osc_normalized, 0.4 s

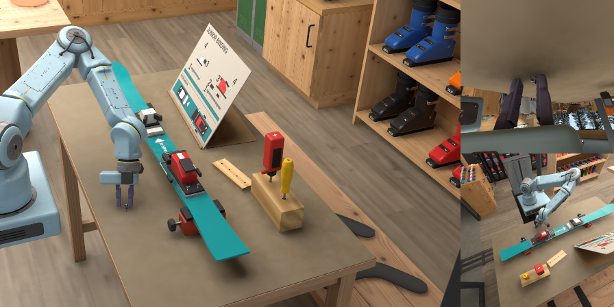R 378 -66 15, -17 -42 -89, 93 -37 0, 21. Base. Camera 39 -1388 1069, 37 75 -55, 91 -41 5

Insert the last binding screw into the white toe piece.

[0.002, -0.001, 0.000, -0.003, -0.002, 0.000, 1.00, 0.000, 0.000, 0.000]
